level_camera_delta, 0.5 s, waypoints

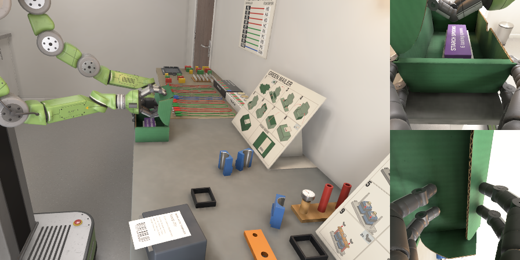R -106 367 1063, 99 0 17, 0 -100 0, 55, tips 19 -32 146, 18 40 147, -18 39 147, -18 -31 146. L -173 470 1153, 17 31 -94, -98 0 -18, 126, tips 18 72 145, 18 -72 145, -18 -71 146, -18 71 146. Base. Camera 1353, 3 41 91, 100 -7 0

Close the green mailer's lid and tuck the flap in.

R479468495496500520503t500493500i500498500m500499500r500492500 L501500500500500499487t500487504i500525506m500523505r500478505 B500499500
